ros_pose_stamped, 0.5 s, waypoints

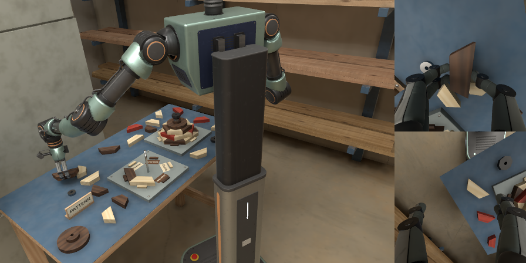R 375 -296 184, 0 0 -100, 0 100 0, 126, tips 0 -75 146, 12 74 147, -12 74 147. L 365 619 61, 0 0 -100, 99 -13 0, 36, tips 0 27 145, 12 -26 147, -12 -26 147. Base. Camera -916 583 883, 77 -39 -50, -48 -88 -6
right_pose: {position: {x: 0.3754, y: -0.2962, z: 0.1844}, orientation: {x: 0.000, y: -1.000, z: 0.000, w: 0.000}}
right_gripper: {position: 0.1261}
right_thumb: {thumb_x: 0.0000, thumb_y: -0.0749, thumb_z: 0.1456}
right_index: {index_x: 0.0115, index_y: 0.0737, index_z: 0.1467}
right_middle: {middle_x: -0.0115, middle_y: 0.0737, middle_z: 0.1467}
left_pose: {position: {x: 0.3654, y: 0.6193, z: 0.0611}, orientation: {x: 0.752, y: 0.659, z: -0.001, w: 0.001}}
left_gripper: {position: 0.0357}
left_thumb: {thumb_x: 0.0000, thumb_y: 0.0270, thumb_z: 0.1453}
left_index: {index_x: 0.0115, index_y: -0.0258, index_z: 0.1467}
left_middle: {middle_x: -0.0115, middle_y: -0.0258, middle_z: 0.1467}
base: {forward: 0.0000, left: 0.0000, turn_left: 0.000}

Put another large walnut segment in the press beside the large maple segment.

right_pose: {position: {x: 0.3763, y: -0.3006, z: 0.1830}, orientation: {x: 0.000, y: -1.000, z: 0.000, w: 0.001}}
right_index: {index_x: 0.0115, index_y: 0.0736, index_z: 0.1468}
right_middle: {middle_x: -0.0115, middle_y: 0.0736, middle_z: 0.1468}
left_pose: {position: {x: 0.3663, y: 0.6159, z: 0.0634}, orientation: {x: 0.753, y: 0.659, z: -0.001, w: 0.000}}
left_gripper: {position: 0.0211}
left_thumb: {thumb_x: 0.0000, thumb_y: 0.0192, thumb_z: 0.1432}
left_index: {index_x: 0.0115, index_y: -0.0200, index_z: 0.1446}
left_middle: {middle_x: -0.0115, middle_y: -0.0201, middle_z: 0.1446}
base: {forward: 0.0001, left: 0.0003, turn_left: 0.000}
